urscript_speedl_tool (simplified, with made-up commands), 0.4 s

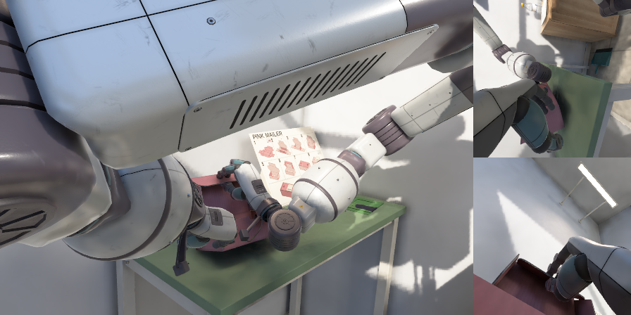R -28 281 1034, -58 15 80, -9 -99 12, 0, tips 22 45 151, 31 63 154, 5 64 153. L -70 362 770, -36 64 68, -88 0 -47, 59, tips 21 -18 153, 30 -98 155, 6 -98 154. Base. Camera 1267, 1 21 98, 100 -3 0

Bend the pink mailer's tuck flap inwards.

right: speedl(in_tool([0.000, 0.031, -0.021, 0.46, 0.00, 0.00]), a=5)
right: rq_move(253)
right: set_thumb([-0.007, -0.060, 0.025])
right: set_index([0.008, 0.045, 0.020])
right: set_middle([-0.003, 0.022, 0.010])
left: speedl(in_tool([0.000, 0.000, 0.000, 0.00, 0.00, 0.00]), a=5)
left: rq_move(126)
left: set_thumb([0.000, 0.000, 0.000])
left: set_index([0.000, 0.000, 0.000])
left: set_middle([0.000, 0.000, 0.000])
set_base([0.000, 0.000, 0.000])
